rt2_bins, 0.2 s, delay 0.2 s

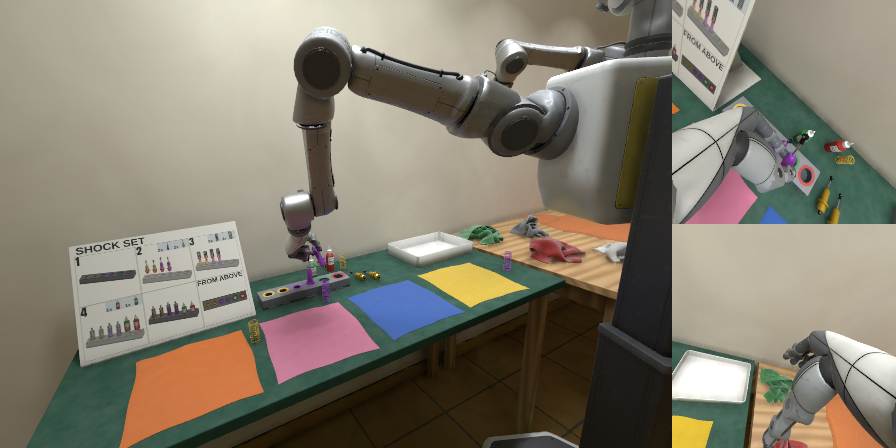R 561 31 498, 0 0 -100, 100 0 0, 104, tips 9 -10 133, 25 112 135, 7 113 135, -11 113 131. L 376 660 160, 55 -59 -59, -25 -80 55, 5, tips 16 -35 134, 17 -63 135, 7 -49 67, -11 -46 61. Base. Camera -537 626 482, 97 -4 -25, -6 -100 -6

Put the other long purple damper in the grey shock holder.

0 128 128 128 128 128 128 0 128 128 128 128 128 128 128 128 128 128 128 128 128 142 123 148 112 123 255 128 128 128 128 128 128 128 128 128 128 128 128 128 128 128
